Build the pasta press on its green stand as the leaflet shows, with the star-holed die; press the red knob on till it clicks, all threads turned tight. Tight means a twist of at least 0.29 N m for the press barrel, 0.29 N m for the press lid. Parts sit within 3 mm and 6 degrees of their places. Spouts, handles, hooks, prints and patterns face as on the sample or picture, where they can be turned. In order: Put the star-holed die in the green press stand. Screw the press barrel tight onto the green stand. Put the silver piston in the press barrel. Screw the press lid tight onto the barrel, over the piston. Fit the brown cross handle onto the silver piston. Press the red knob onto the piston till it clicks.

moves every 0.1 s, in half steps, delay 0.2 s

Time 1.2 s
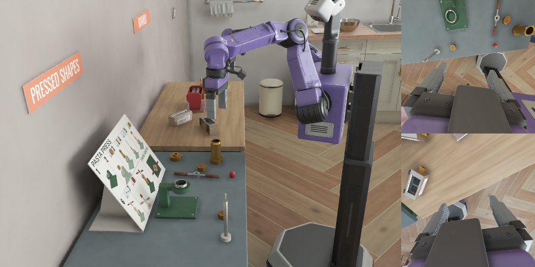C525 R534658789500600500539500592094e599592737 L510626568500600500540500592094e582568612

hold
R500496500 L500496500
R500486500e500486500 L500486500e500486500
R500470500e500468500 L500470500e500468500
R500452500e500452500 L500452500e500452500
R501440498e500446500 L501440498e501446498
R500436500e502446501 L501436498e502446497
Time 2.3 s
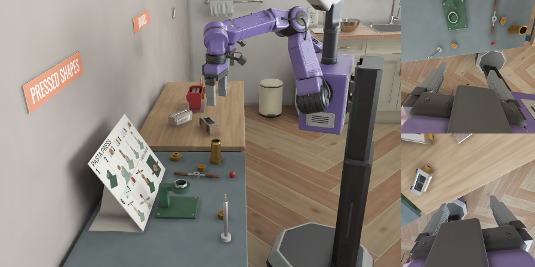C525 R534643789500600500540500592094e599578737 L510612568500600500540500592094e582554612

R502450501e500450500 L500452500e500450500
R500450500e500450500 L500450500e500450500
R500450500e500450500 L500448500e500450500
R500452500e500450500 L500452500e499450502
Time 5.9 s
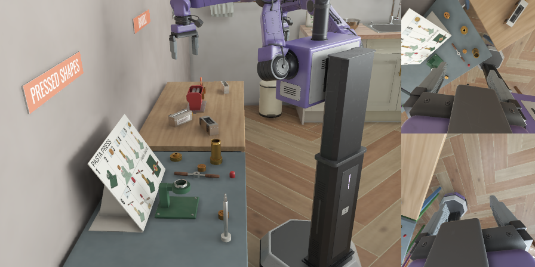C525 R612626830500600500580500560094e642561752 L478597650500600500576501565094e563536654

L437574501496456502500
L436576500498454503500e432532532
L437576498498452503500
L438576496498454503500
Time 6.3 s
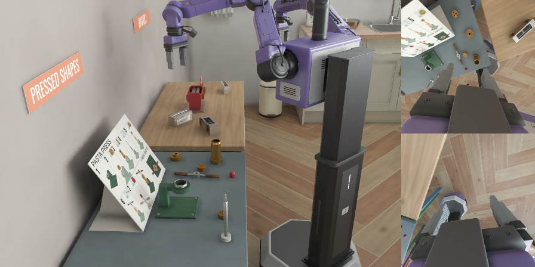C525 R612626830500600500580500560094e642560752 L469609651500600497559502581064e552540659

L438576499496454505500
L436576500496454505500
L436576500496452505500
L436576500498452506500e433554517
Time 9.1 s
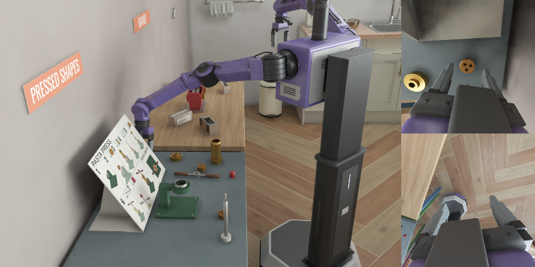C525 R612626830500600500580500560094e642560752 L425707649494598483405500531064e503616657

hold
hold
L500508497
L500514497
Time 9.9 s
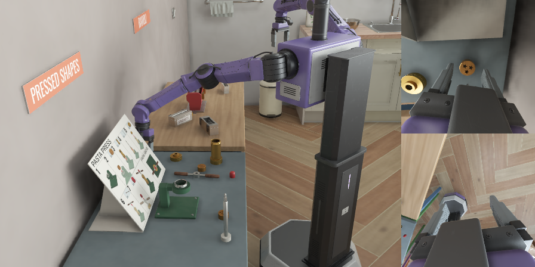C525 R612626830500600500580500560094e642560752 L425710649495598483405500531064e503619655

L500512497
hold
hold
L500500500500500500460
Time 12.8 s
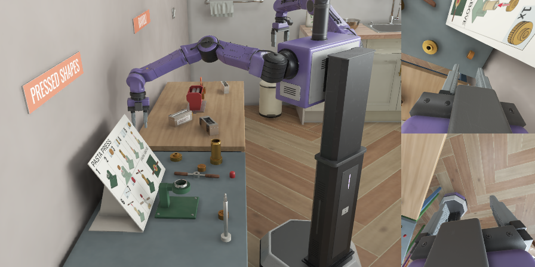C525 R612626830500600500580500560094e642560752 L425673650495600492401494490054e507589663

L502524511508540516500
L502524514505540516500
L500524513504540518500e509494512
L500524513504540518500
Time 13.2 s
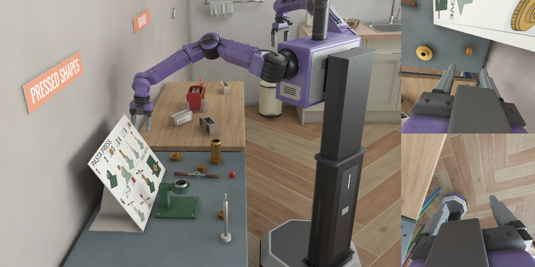C525 R612626830500600500580500560094e642560752 L426677652485599500402485514056e509586665

L502524511503538520500
L500522513501538518500
L502524511500538520500
L502522511499538519500
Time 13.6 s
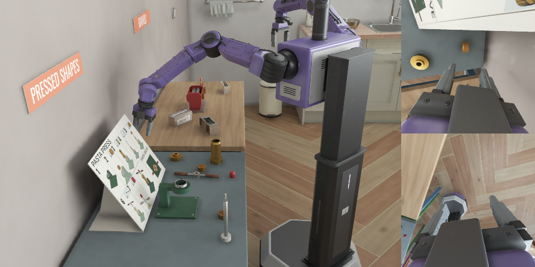C525 R612626830500600500580500560094e642560752 L426682654474596507411474536056e510585666

L502522511497538520500
L502522511496538522500e494492488
L502524507493538520500e494498491
L500522503489538519500
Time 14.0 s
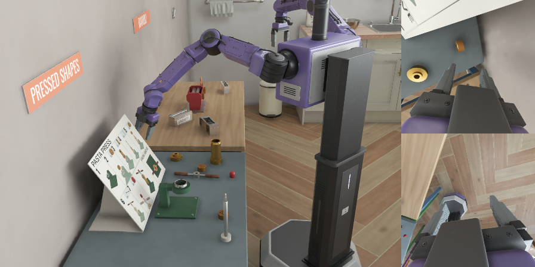C525 R612626830500600500580500560094e642560752 L426686656465593513425464556056e509583664

L500522497483538517500
L502524494480536517500
L502524491477536515500
L502524491474536515500
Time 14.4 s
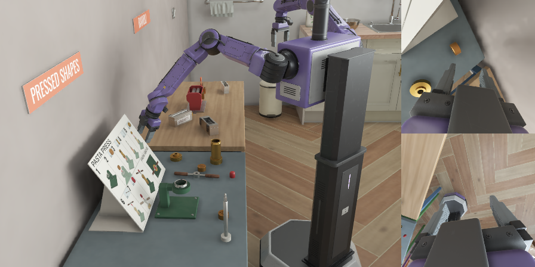C525 R612626830500600500580500560094e642560752 L426690657458589515445461574056e508584663

L502522491474536515500e509522522
L502524491472536514500
L502522491473534513500
L502524491473534513500
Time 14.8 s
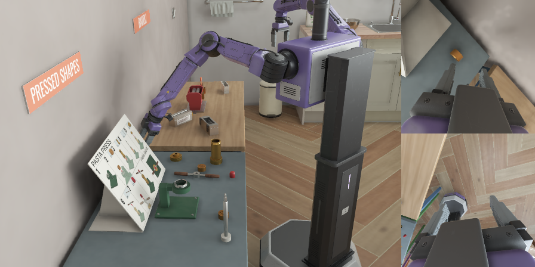C525 R612626830500600500580500560094e642560752 L426694655452587512466469589056e509587666

L501524488473534513500
L501524488470534513500
L502522491470534513500
L502522491470534510500
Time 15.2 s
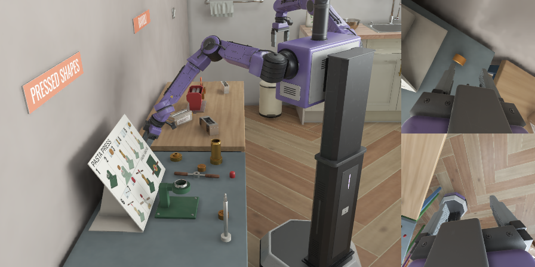C525 R612626830500600500580500560094e642560752 L426699653447585507490486598056e512594671

L502522491470534510500
L502522491470532510500
L502520494476528509500
L500516493480520507500
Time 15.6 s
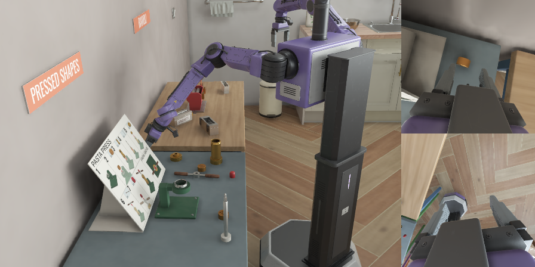C525 R612626830500600500580500560094e642560752 L426703652443582503512504599056e516603676

L499508494488512503500
hold
hold
hold
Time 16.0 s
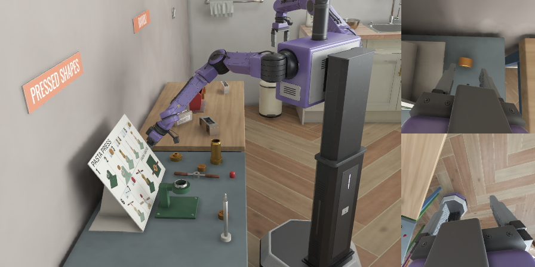C525 R612626830500600500580500560094e642560752 L427705651441580501521514597056e518609678

L495508496
L489516494
L482526491
L476530492
L476528495
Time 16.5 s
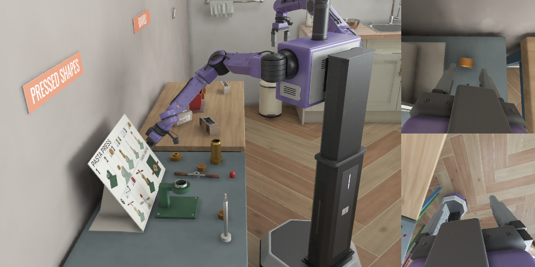C525 R612626830500600500580500560094e642560752 L425707650441581501521514597056e517611677

L482522497
L490512500
L497504500
hold
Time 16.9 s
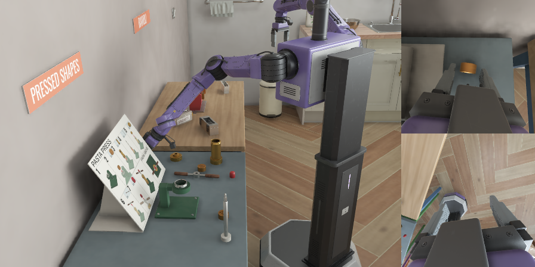C525 R612626830500600500580500560094e642560752 L422712649441581501521514597056e514614673

L500498500500500503460
L500500500500500503460
L500500500500500500460
L500500500500500500490
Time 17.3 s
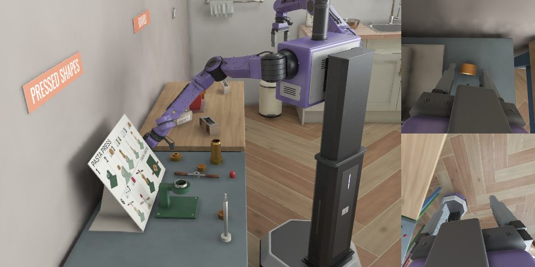C525 R612626830500600500580500560094e642560752 L421712649440580501521514597037e515615674

L500498500500500497490
L502488504500500493490
L504474511501498481500
L509456519503496472500e479430485
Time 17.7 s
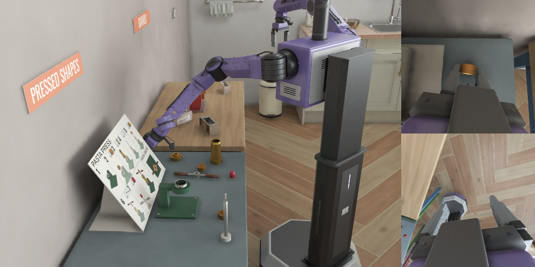C525 R612626830500600500580500560094e642560752 L421712649441581501521514597037e514614673

L513444522505494464500e481432486
L530438517503494460500e492444494
L547440507502494457500e500448500
L578448493500492456500e510444507
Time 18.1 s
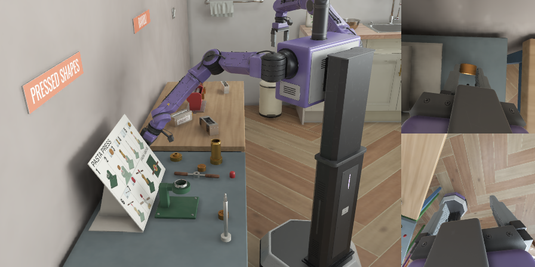C525 R612626830500600500580500560094e642560753 L424704653458591502520507598037e511602671

L603458482500492456500e514444511
L623464474500492456500e519440511
L630464469500492456500e517444507
L631468465500492456500e513452502
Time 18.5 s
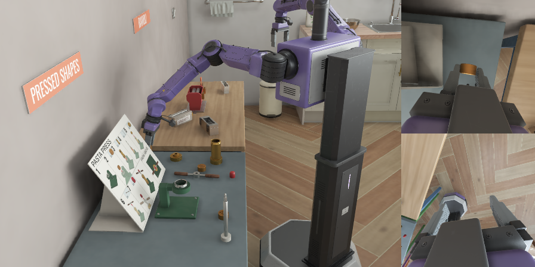C525 R612626830500600500580500560094e642560752 L437697651480598501518502598037e513592672

L625476455500492456500e506462495
L614488440500494456500e491476481
L604498423499494454500e475494469
L596508407499494454500e464512461
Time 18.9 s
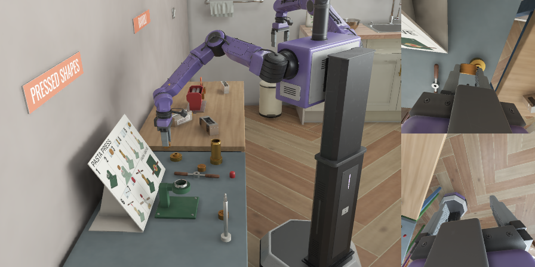C525 R612626830500600500580500560094e642560752 L459692645507600501513498599037e515585672

L589512399499492454500e457522454
L587514395499492454500e455534450
L587514395496494455500
L586514397496494455500
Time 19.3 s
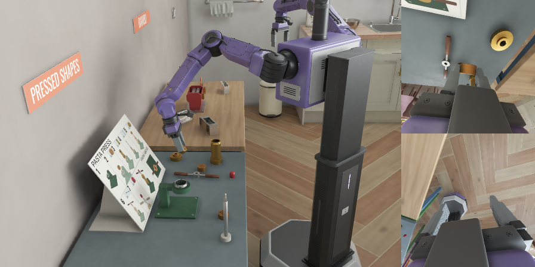C525 R612626830500600500580500560094e642560753 L476693629534594502508495600037e508587664

L585512399495494456500
L583512397495494456500e464558438
L583510397495494456500e470564440
L581512401495496459500e475570439
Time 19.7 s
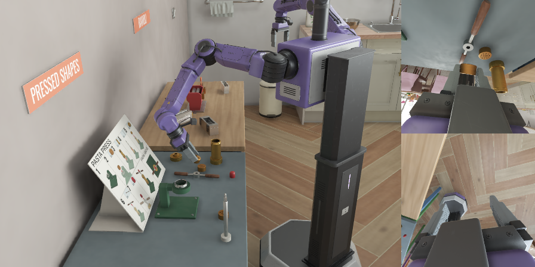C525 R612626830500600500580500560094e642560753 L491696610558582501503496600037e501596654

L575514409496496462500e479566435
L558524428495498469500e486564442
L540532450497498478500e493556452
L520544473e498550466
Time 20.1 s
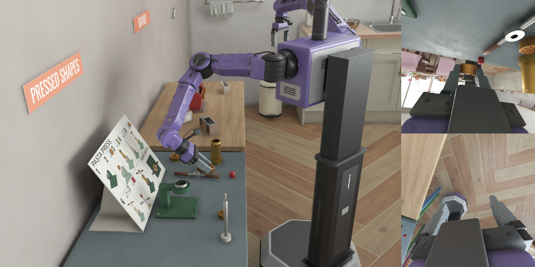C525 R612626830500600500580500560094e642560753 L505698593576565501499499600037e497608643

L508548489e503544480
L501546498e501536481
L500536503e503528490
L502522501e502516494
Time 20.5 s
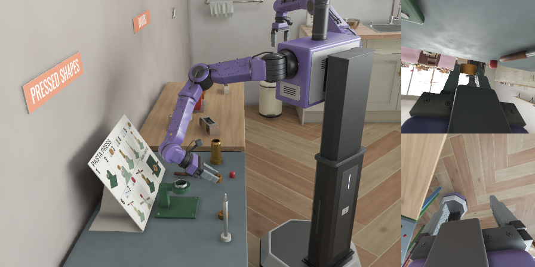C525 R612626830500600500580500560094e642560753 L509706588581559501499500600037e497616638

Le501508498
L500500500
hold
hold
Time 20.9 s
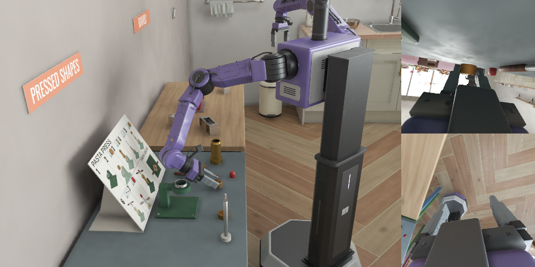C525 R612626830500600500580500560094e642560752 L509710588581559501499500600037e497618637

L500502500
L500506500
L500510500
L498510499
L497510500
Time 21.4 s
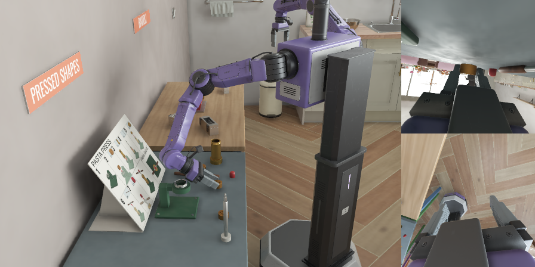C525 R612626830500600500580500560094e642560752 L509711588581559501499500600037e497619636

L500510500500500500527
L500506500
hold
hold
